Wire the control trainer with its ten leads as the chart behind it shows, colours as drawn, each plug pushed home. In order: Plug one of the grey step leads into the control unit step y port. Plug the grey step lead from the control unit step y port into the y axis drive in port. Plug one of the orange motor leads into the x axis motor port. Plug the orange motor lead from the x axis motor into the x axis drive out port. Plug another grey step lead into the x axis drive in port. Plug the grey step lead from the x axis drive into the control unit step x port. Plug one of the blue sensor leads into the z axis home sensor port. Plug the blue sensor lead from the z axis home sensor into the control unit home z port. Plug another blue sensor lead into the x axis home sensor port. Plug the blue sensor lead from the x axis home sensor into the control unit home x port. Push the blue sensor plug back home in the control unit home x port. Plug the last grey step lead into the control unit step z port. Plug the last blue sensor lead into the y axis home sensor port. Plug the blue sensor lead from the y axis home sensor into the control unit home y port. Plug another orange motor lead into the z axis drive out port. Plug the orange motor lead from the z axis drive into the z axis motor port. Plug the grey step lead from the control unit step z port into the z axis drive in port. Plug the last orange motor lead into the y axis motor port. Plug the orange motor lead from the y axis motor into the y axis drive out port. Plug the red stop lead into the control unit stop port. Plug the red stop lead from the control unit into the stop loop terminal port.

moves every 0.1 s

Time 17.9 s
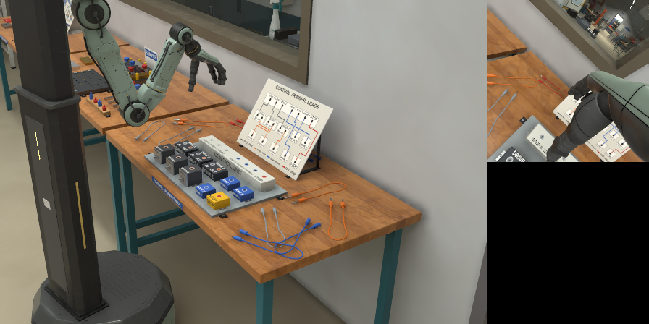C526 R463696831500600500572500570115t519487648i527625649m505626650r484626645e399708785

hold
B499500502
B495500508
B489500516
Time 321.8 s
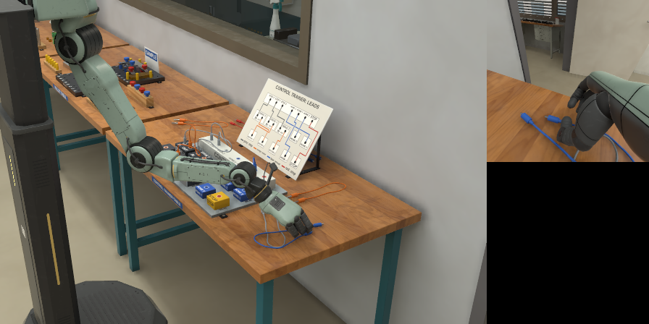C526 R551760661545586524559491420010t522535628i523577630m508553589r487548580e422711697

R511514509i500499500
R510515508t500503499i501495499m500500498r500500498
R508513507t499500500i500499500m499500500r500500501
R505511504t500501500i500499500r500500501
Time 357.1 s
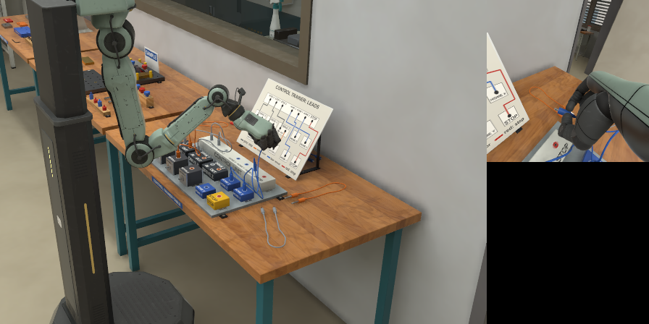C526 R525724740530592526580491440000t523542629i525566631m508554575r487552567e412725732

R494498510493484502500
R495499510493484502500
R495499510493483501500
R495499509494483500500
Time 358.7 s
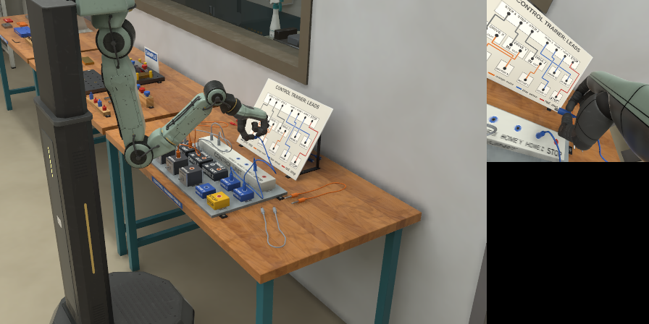C526 R515723755518598505590481538000t523542629i525566631m508554575r487552567e412725731

R495500509494484496500t501508496
R495500509494484496500t501510496i502491495
R495500508494484495500t501511495i502489494r500499501
R495500508495484495500t501509496i502491495
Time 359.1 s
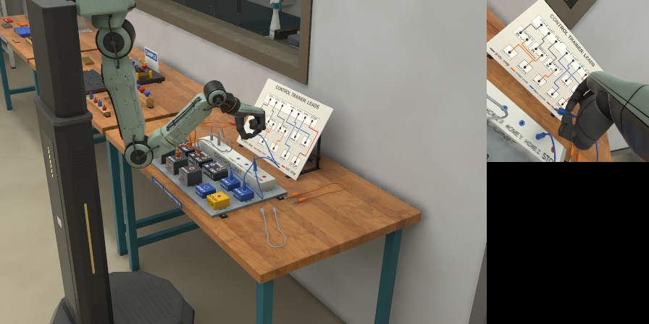C526 R513723759525597500574481564000t523542629i525566631m508554575r487552567e411725731

R494500508495484495500t501511495i502489494
R495501508495484495500t501509496i502491495
R495501508495484494500t501511495i502489494
R495501508495484494500t501513494i502488493
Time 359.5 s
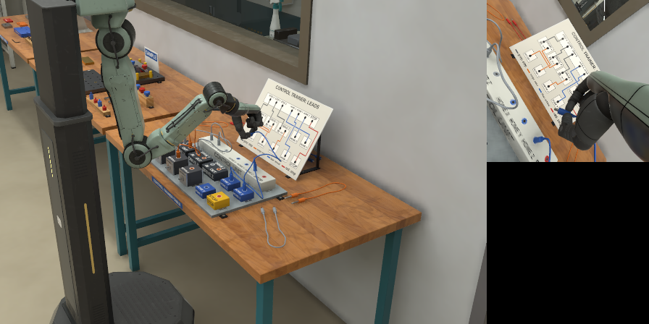C526 R511723763534594499554481582000t523542629i525566631m508554575r487551568e410725731

R494500508496484494500t501514493i502486492
R494501508496484493500t502516492i503485491
R495501508496485493500t502516491i503484490
R495501508496485493500
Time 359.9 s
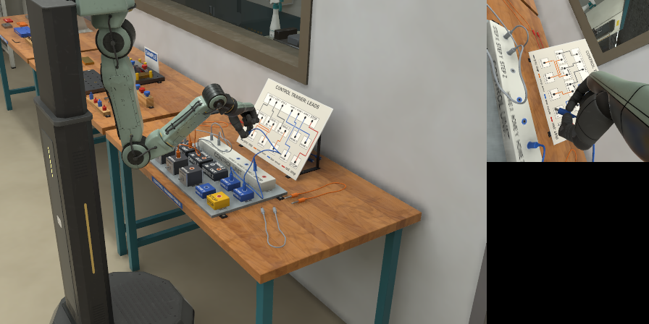C526 R509723767544590502531483593000t523542629i525566631m508554575r487551568e409725731

R494502508497484492500
R494502507497484492500
R494501507497485492500
R495501508497485491500t502515492i501486491
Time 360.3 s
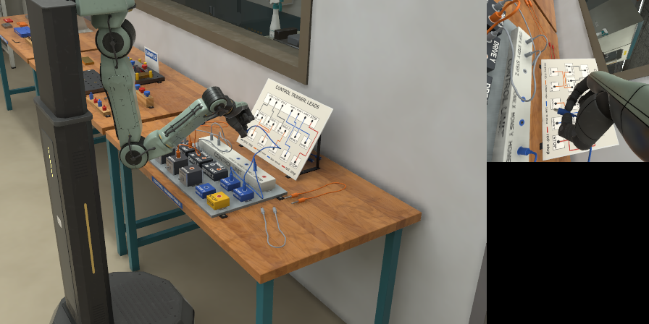C526 R507723770554584509506485599000t523542629i527566632m508554575r487551568e408725731

R495502508498485491500t502516492i501485490
R495502507499485491500t502516491i502484490
R494502507499485490500
R494502507499485490500
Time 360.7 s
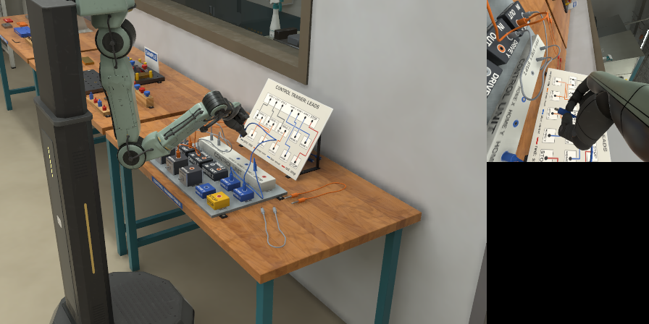C526 R505724774562575521481489598000t523542629i525566631m508554575r487551568e405725730

R494503507499486490500t502515492i503486491
R495503507500486490500i503485491
R495503507501486489500t502516491i503485490
R495504507501486489500i503484490
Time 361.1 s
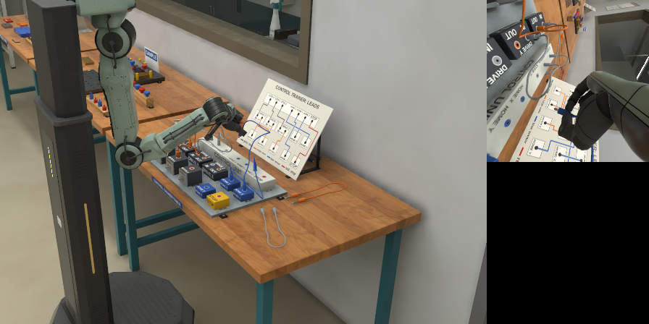C526 R502724778568564535459494591000t523542629i526566632m508554575r487551568e403725730

R495506507501487490500
R495509506502488490500t502515492i502486491
R495513506502490492500t501511495i502490494r500501499
R496518505502492494500t501507496i501492495
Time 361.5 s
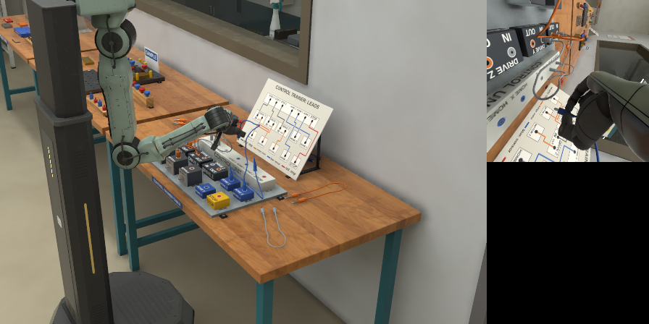C526 R500728781569553549443499582000t523542629i526566631m508554575r487552567e401725730

R497521503501495496500
R498521502501497499500i502493496
R499517501
R500512500
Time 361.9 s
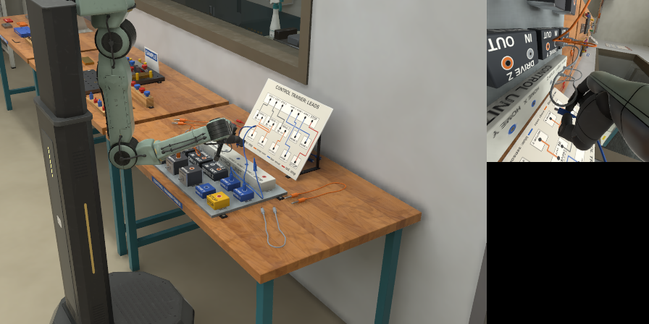C526 R499736783568550554438500578000t523542629i525566631m508554575r487552567e399725730

R500506500
R500502500t500508497i501492496
hold
hold
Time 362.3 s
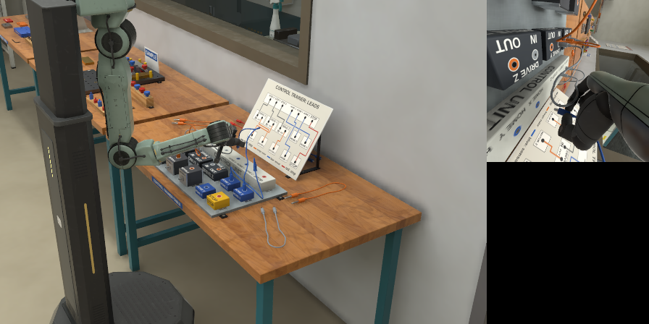C526 R499738783568550554438499579000t523542629i526566631m508554575r487552567e398725730

hold
R500500500
hold
hold
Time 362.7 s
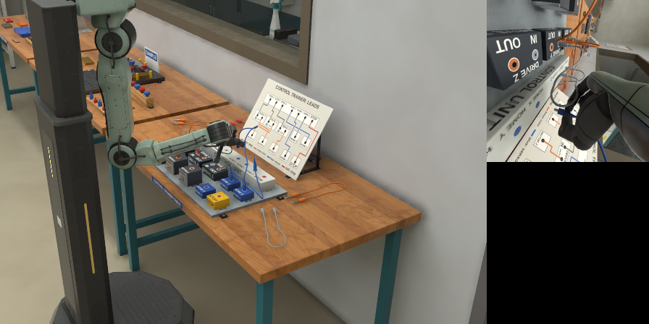C526 R499738783568550554438500579000t523542629i526566631m508554575r487552567e398725730

hold
R500503500501500498500
R500507500503500497500
R500511500505500496500
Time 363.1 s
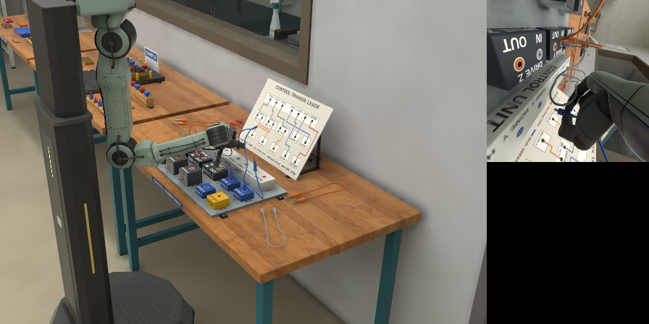C526 R500740783569546555438499578000t523542629i526566631m508554575r487552567e397725730

R500514500506500495500
R499515500506500495500
R499513499505500496500
R500509499503500497500t500509496
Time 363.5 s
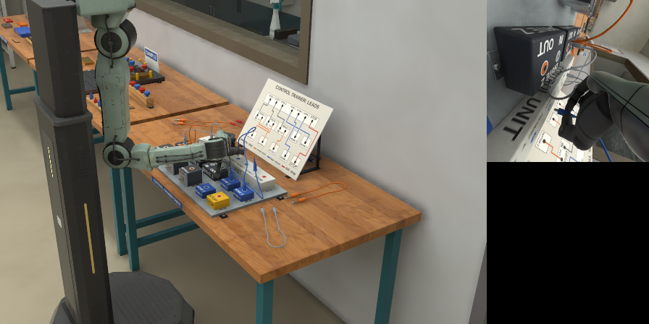C526 R499746783572537559438496578000t523542629i526566631m508554575r487552567e394725731

R500505500
Ri501491495
R499501500
hold
hold
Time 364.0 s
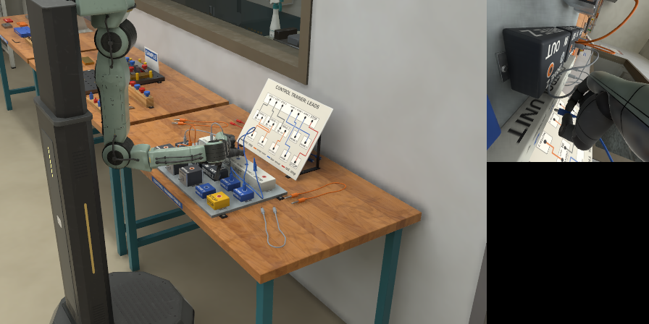C526 R499746783572536559438497578000t522542629i525566631m508554575r487552567e393725731

hold
R500500500500500501500
R500501500
R500502500499500502500
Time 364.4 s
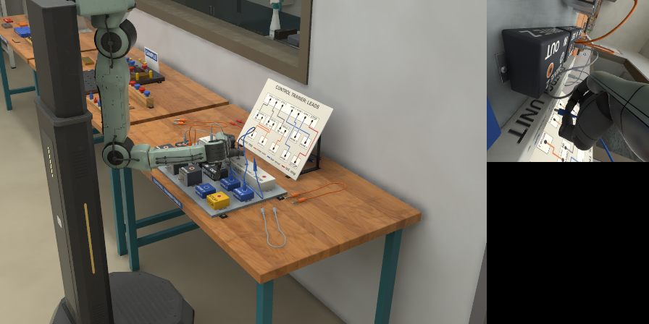C526 R499747783572537559438496578000t522542629i525566631m508554575r487552567e393725731

R500502500
R500503500
R500504500
R500504500
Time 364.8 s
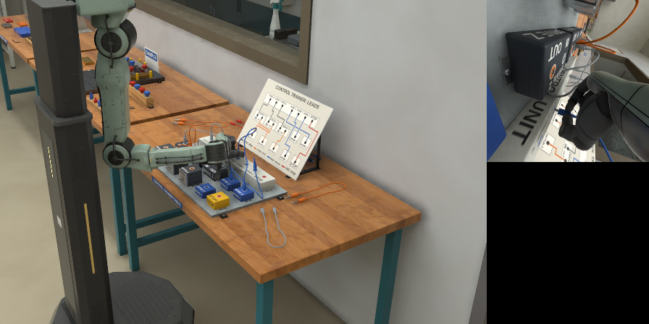C526 R499748783571538559438496578000t522542629i525566632m508554575r487552567e394725731

R500505500t501510496
Rt502511495i502489494
R501504500t502513494i502487493
Rt503514493i502486491
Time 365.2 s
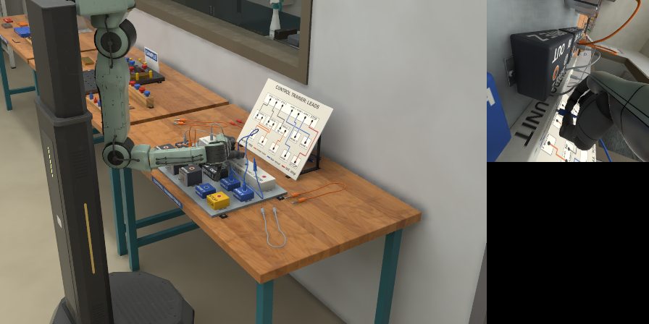C526 R499749783571538559438496578000t521542629i526566632m508554575r487552567e394725731

Rt503516492i502484490
Rt503517491i503483489
hold
hold
